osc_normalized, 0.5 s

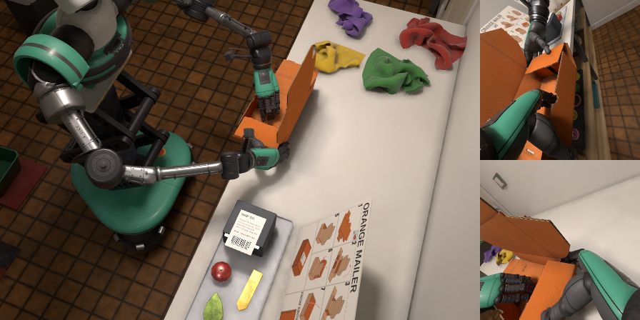R 622 -42 867, -23 86 -45, 96 12 -26, 96, tips 17 -12 122, 21 106 124, 4 107 125, -13 107 122, -28 104 102. L 547 123 820, 2 8 -100, -50 86 6, 96, tips 15 8 123, 21 -106 124, 4 -106 125, -13 -107 122, -28 -104 102. Base. Camera 818 -864 2073, -18 51 -84, 94 34 0

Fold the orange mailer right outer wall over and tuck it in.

[0.009, 0.039, 0.036, 0.014, 0.143, -0.146, -1.00, 0.000, 0.000, 0.000, 0.000, 0.000, 0.000, 0.000, 0.000, 0.000, 0.000, 0.000, 0.000, 0.000, 0.000, 0.000, 0.000, 0.000, 0.000, 0.000, 0.000, 0.000, -0.99, 0.000, 0.000, 0.000, 0.000, 0.000, 0.000, 0.000, 0.000, 0.000, 0.000, 0.000, 0.000, 0.000, 0.000, 0.000, 0.000, 0.000, 0.000]
